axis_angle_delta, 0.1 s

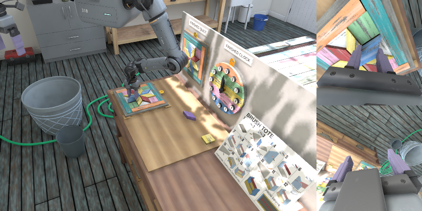R 529 -77 635, 0 0 -100, 0 -100 0, 94. L -45 86 74, 0 0 -100, 5 -100 0, 39. Base. Camera 1057 757 1034, -71 -31 -63, -41 91 1

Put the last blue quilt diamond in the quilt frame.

right position: 0.0 0.0 0.0
left position: -0.1 0.1 -0.8; rotation: 0.10 0.54 -0.83 0.1; gripper: 2.8
base: 0.0 0.0 0.0
